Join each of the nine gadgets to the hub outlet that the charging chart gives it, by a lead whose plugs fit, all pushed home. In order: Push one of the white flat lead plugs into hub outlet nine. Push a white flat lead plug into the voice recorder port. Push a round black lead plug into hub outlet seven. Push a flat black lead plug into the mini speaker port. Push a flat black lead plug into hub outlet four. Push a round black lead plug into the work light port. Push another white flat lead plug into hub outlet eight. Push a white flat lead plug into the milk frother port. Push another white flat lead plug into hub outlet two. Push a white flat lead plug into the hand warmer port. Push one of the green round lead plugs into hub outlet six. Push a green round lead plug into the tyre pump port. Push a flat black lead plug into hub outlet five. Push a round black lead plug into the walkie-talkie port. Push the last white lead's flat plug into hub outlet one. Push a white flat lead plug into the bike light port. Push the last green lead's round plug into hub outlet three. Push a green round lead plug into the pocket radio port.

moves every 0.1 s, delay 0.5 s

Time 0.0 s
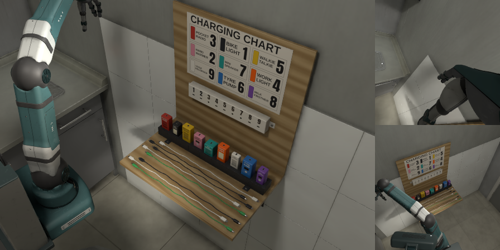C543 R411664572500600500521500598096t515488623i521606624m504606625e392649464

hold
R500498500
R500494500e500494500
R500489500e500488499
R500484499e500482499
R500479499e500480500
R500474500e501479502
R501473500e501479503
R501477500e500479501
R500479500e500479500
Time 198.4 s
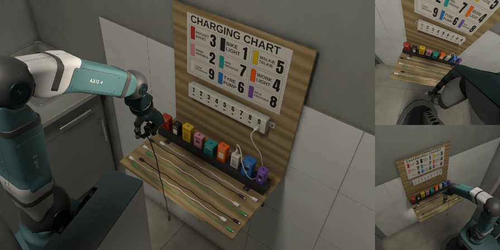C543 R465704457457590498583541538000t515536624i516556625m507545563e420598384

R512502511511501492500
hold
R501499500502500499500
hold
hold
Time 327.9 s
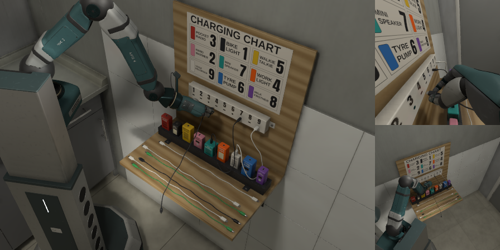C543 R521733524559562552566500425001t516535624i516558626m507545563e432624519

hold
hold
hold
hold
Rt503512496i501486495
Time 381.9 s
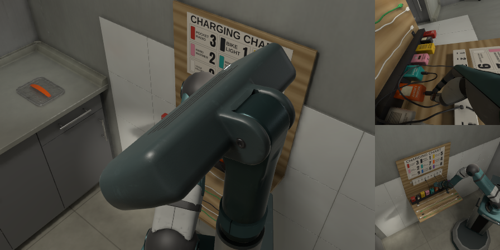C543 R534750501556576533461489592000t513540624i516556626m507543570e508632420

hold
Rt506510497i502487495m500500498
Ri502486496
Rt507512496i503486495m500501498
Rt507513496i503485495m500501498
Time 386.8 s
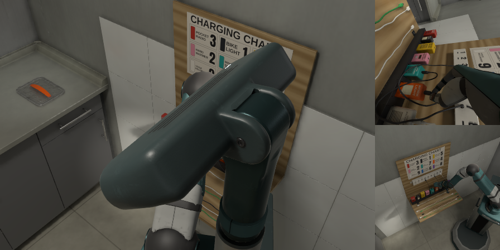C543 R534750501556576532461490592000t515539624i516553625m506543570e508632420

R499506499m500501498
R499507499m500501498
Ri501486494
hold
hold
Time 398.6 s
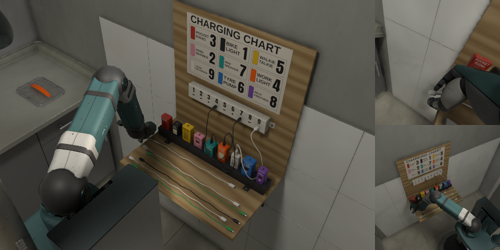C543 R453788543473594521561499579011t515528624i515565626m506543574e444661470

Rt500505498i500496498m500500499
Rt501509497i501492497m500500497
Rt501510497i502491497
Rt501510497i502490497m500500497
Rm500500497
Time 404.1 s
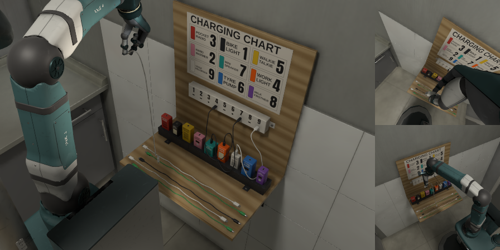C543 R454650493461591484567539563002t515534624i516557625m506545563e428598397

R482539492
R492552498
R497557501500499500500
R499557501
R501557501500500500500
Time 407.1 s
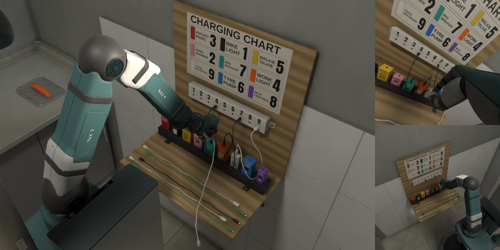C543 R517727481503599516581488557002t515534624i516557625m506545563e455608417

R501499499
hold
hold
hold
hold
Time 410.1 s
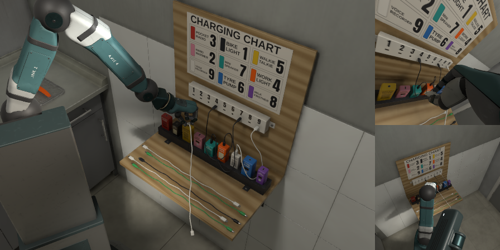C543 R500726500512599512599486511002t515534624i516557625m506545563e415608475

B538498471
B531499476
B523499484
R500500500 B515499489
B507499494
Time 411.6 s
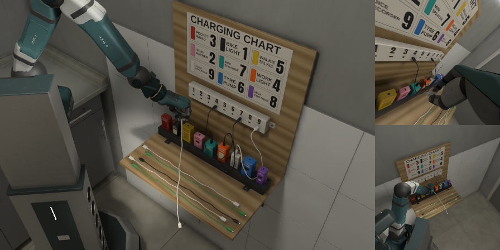C543 R496726502515599507596487476002t515534624i516557625m506545563e407608508

R500500500 B499499479
hold
R500500501
hold
hold
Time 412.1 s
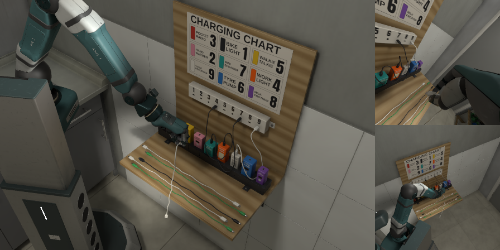C543 R493726471517599503588487454002t515534624i516557625m506545563e408608498

hold
B500500500
hold
R502500495498500499500
R506501485496500496500
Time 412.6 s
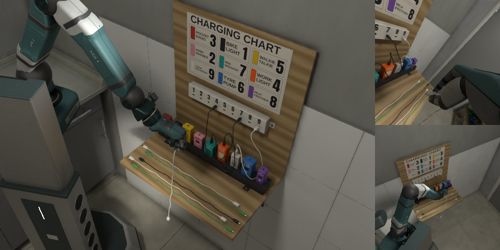C543 R492726467517599502586487451002t515534624i516557625m506545563e408608497

R512502472492500493500
R518502460488500491500
R525503463486498490500
R533503479487495490500
R537502502490493493500
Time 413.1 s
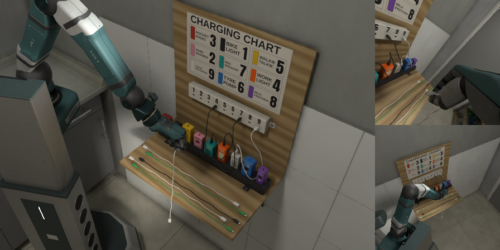C543 R493726466517598502586486452002t515534624i516557625m506545563e409608496

R536500523495491496500
R533499536498491498500
R532499541500491499500
R532500542500491500500
R533500541500491500500
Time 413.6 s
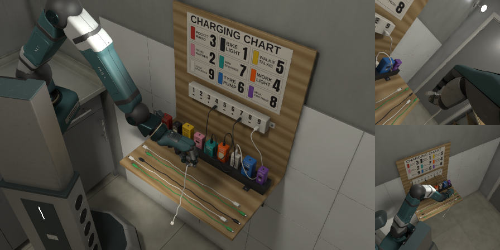C543 R505728450532593484584464459002t515534624i516557625m506545563e418616489

R532500541500492500500
R532500542501492499500
R528501537509498498500t500511497i502488496
R522504527522508495500
R515506517531516494500
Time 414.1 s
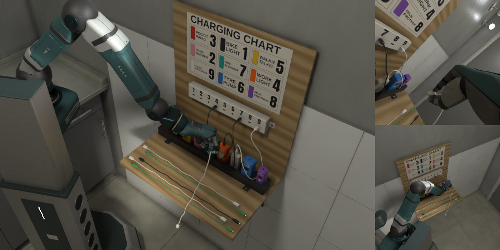C543 R523728467538591485588460475002t515534624i516557625m506545563e426621495

R510507512535518493500
R509508510535519493500
R508509509535519494500
R510508511531516494500
R514506515525511495500
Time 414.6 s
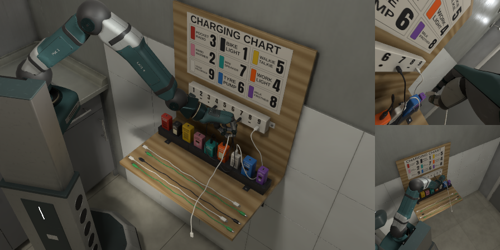C543 R538728486541591500588460473002t515534624i516556625m506545563e433626501

R515504517517507497500
R512502514508502499500
R507501509
R503499504
R501499501500500500500t502511496
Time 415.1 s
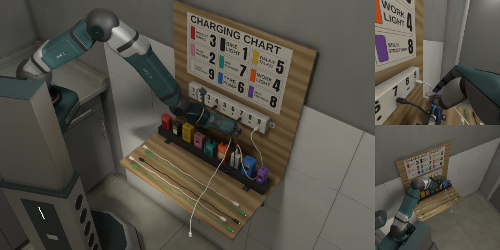C543 R544732493557573537567484428002t515534624i516556625m506545563e438632502

hold
hold
hold
hold
hold
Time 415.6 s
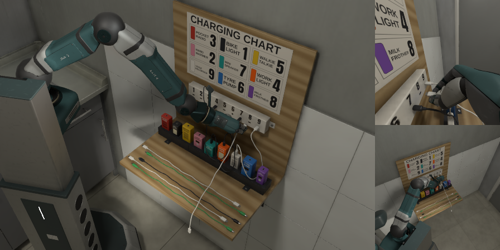C543 R550733500561565545563494423002t515534624i516556625m506545563e441636504

hold
R502500502500500501500t502513496i502487495
R505500504500499502500
R506500506499499502500
R505500505499498502500
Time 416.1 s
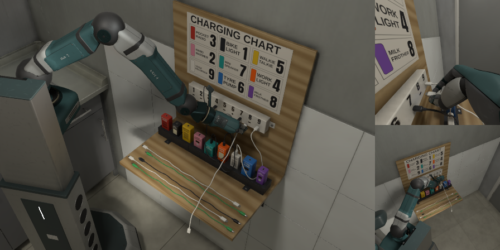C543 R550733499561565545563494423002t515534624i516556625m506545563e441636504

R504500504
R503500503
hold
R501500502
hold
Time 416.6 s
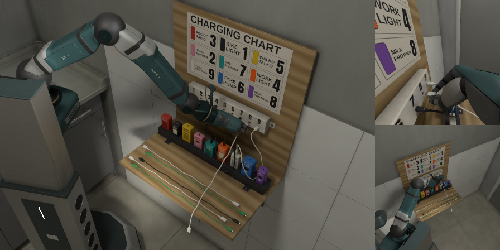C543 R552733501559567545564495423002t515534624i516556625m506545563e442636504

R501500501
hold
hold
hold
hold
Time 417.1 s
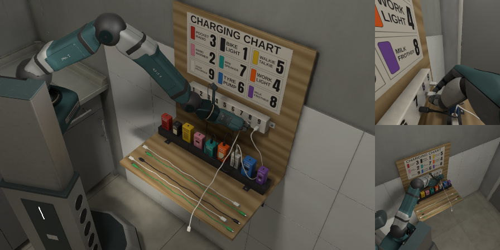C543 R553733502558567546565495424002t515534624i516556625m506545563e442637505

hold
R501500501
R501500502t503519493i504481491
R502501503t503521492i504479490
R502501503t503522492i504479490
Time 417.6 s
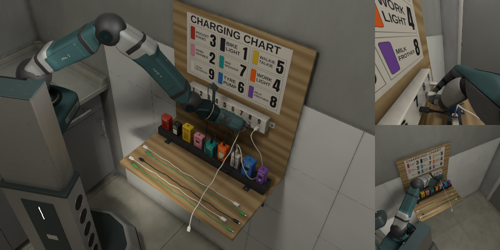C543 R553733502558567546565495424002t515534624i516556625m506545563e442637505

R502500503500500500500
R502500504t504522492
hold
hold
hold
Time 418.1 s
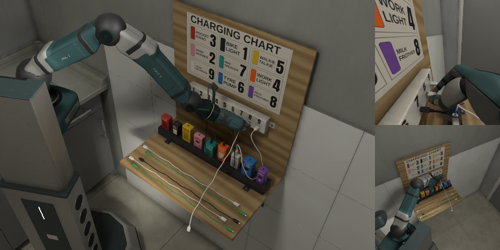C543 R553733503558567546565496424001t515534624i516556625m506545563e442637505

R502501502
R503501502
hold
R503501503
hold
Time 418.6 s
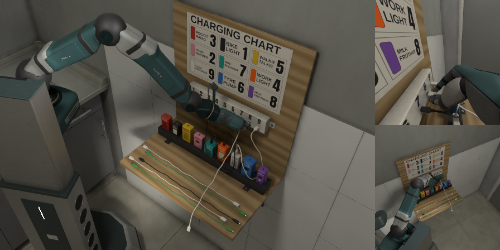C543 R553733503558567546565496424001t514535624i517556625m506545563e442637505

hold
R502501503500500500500
Rt507522492
hold
hold
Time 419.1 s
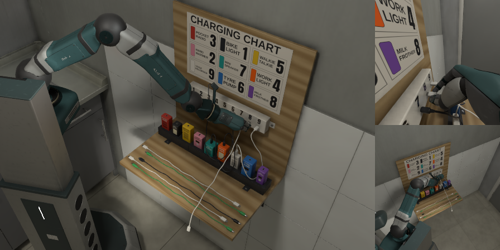C543 R553733503558567546565496424001t514535624i517556625m506545563e442638505

R503500503t507526489i505474487
R504501504t507527488i505473486
R505501504t507528488
R504501504
R504500504500500500500
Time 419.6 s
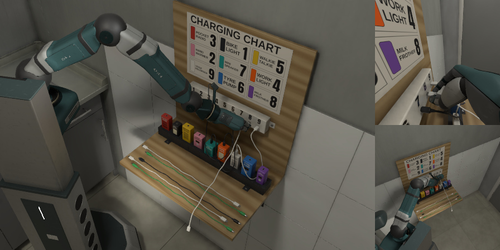C543 R553733503558567546565496424000t514535624i517556625m506545563e442638505

hold
hold
hold
hold
R504501504t509531485i507470483
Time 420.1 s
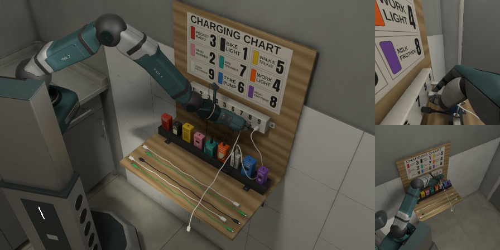C543 R554733503558567546565496424000t514535624i516556625m506545563e442638505

R505501504t509534483i507467481
R506501505t509535482
hold
R505501504i507466480
R503500502500500500500
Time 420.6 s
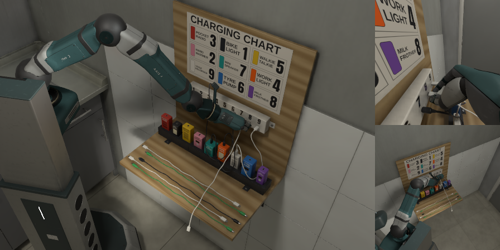C543 R554733503557567546565496424000t514535624i516556625m506545563e442638505

hold
hold
hold
hold
hold
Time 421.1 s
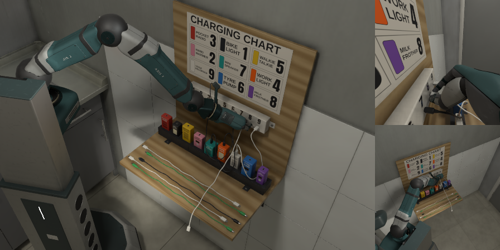C543 R555733504557567547566497425000t515536623i516556625m506545563e443638506

R503499501
R503499499
R503499498
hold
hold
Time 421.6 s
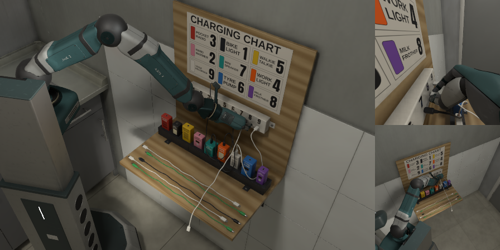C543 R555733504557567547566497425000t515536624i516556625m506545563e443638506

hold
Rt505519493i503482492
Rt501500500i500499500
Rt500498500i500502500
Rt500497500i499504500
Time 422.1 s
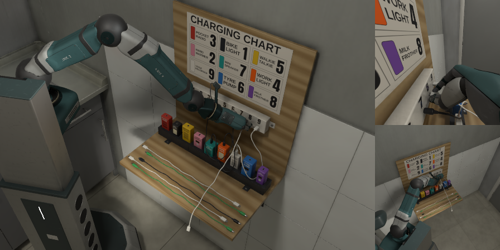C543 R555733504557568547566497425000t515535624i517555625m506545563e443638506

Rt501497500i500504500
hold
hold
Rt501500499
Rt500500499
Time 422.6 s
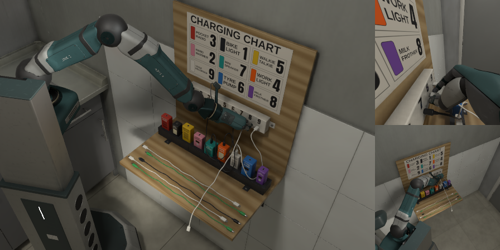C543 R555733504557567547565497424004t514532624i516557625m506545563e443638506

hold
R498500499
R495500497500500500500
R493500495499501500500t500501501i499501500m500499503
R492499494i499502500m500499504
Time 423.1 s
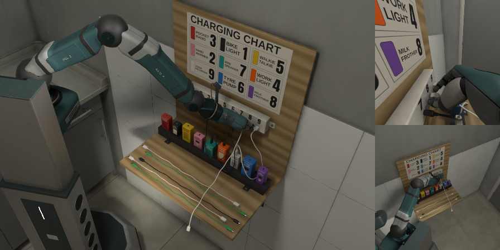C543 R555733504557567546565496424009t515529624i516560625m506545563e443639505

R492500494m500499508
R492500494
R494500495
R497500498500500500500m500500502
Rm500500502
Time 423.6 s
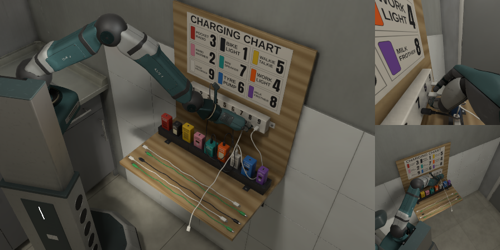C543 R554733503558568546565496424009t515529623i516561625m506545563e442638505

R500500500m500500502
Rm500500502
Rm500500502
hold
hold
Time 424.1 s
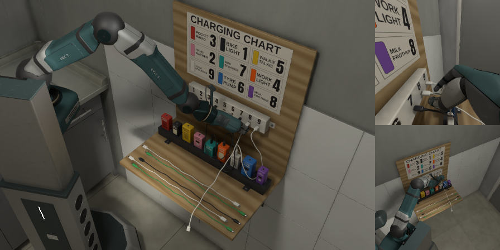C543 R550733500558568545564495423008t515530624i516563625m506543571e441636504

R501500500t500505500i500496500
R502500499500500500500
Rt500505500i500495500
Rt500504500i500496500
Rt501508498i501492498m500500499
Rt500502500i500498500m500501500
Rt501509497i502490497m500500499
R501500501t502515495i503485494m500500497
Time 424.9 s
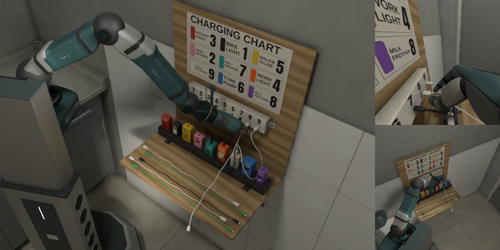C543 R551733500558568545564496423003t515533624i516560625m506543574e441636504

R501500502t501514495i502487495
R501500502t500511496i501489496m500500497
Rt500509497i501491497m500500497
Rt500507498i501493498m500500497
Rt500505498i501495498m500500497
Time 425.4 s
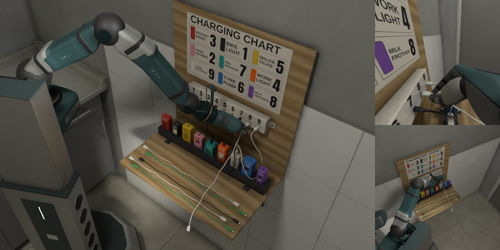C543 R551733500558568545564496423000t516539624i516554625m506544574e441636504

R501500502t500504499i501496499m500500497
hold
R501500503t501510497i502491497
R502500504t502515494i503485493m500501499
R502500504500499500500t502516494i503483493m500501498
R503500504
